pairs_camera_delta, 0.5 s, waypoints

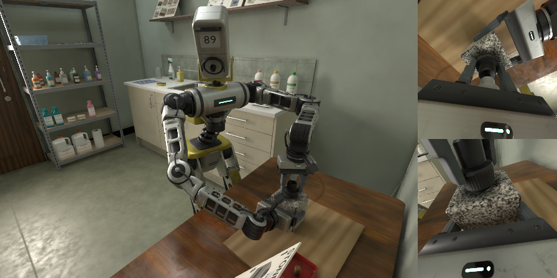R 286 245 791, 72 -6 69, 67 29 -68, 95. L 289 172 763, 2 91 42, -100 -1 7, 48. Base. Camera 626, -2 -91 -41

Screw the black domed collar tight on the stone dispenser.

R: position x=-1 y=+0 z=+0 rotation rx=+0.0 ry=+0.5 rz=+0.2 grip=-10 | L: position x=+0 y=+2 z=+1 rotation rx=+1.1 ry=+53.4 rz=+24.7 grip=-10 | base forward=+0 left=+0 turn_left=+0.0
